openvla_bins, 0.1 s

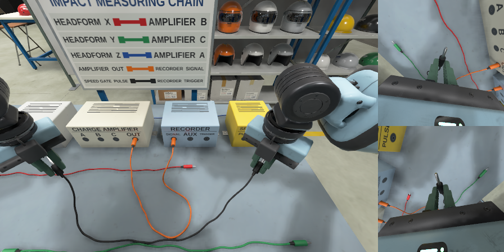R 176 98 382, 0 72 69, 71 49 -50, 14. L -334 104 381, -1 73 69, 66 -51 55, 14. Base. Head 0 44. Camera 469, 0 -73 -69

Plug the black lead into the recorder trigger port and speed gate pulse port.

131 126 132 128 121 121 0 147 125 132 128 137 136 1 128 128 128 128 128
